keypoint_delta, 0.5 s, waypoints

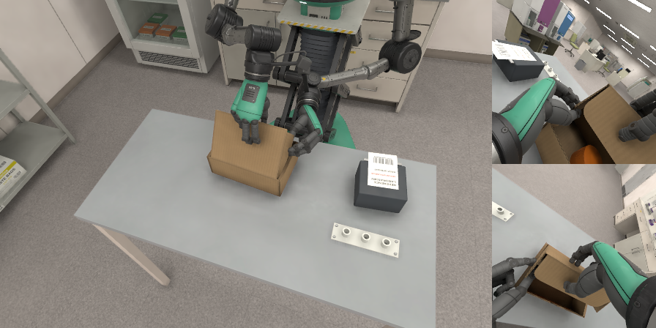R -21 577 530, 5 99 10, -44 11 -89, 40, tips 15 18 124, 24 73 125, 7 74 125, -10 40 62, -21 40 56. L 59 636 514, -71 27 -65, -67 1 74, 1, tips 15 -37 125, 24 -54 126, 6 -53 126, -10 -43 56, -22 -42 51. Base. Camera 747, -8 80 59, 100 9 0

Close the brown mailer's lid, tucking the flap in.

R499502500494502486507499513t501506499i500498500m500498500r500501498l500501497 L498499499489506515514506487t500509500i500489500m500488499r500501504l501503502 B500500500
